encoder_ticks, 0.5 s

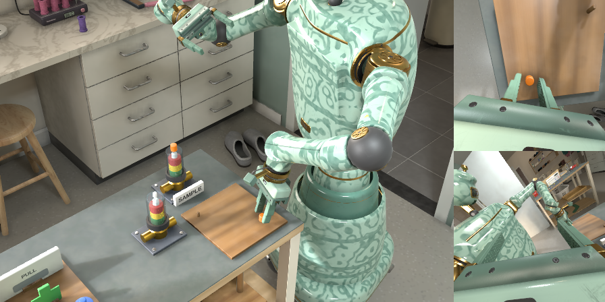R joints 47 44 -14 113 -70 97 -56, 387 -148 364, -33 94 -7, 87 28 -40, 110. L joints 107 54 -130 130 -146 71 68, 411 242 33, 24 0 -97, -1 -100 0, 34. Torso joints 259. Camera 939 1281 1141, -30 -73 -61, -92 38 -1
2585,2548,1885,3335,1253,3154,1415,110,3270,2662,573,3526,386,2855,2816,34,259

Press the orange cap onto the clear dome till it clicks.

2585,2548,1885,3335,1253,3154,1415,110,3256,2658,574,3517,378,2847,2821,0,259
